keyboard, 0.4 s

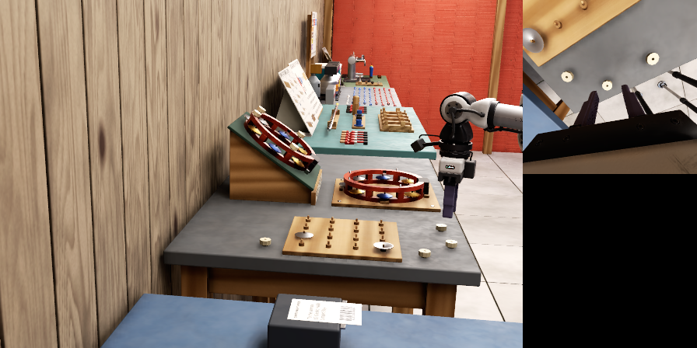R 420 406 1374, -1 100 0, 40 0 91, 42. Base. Camera 490, 0 23 97, 100 -1 0

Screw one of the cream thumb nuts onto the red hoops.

> d4 f22 s9 q8
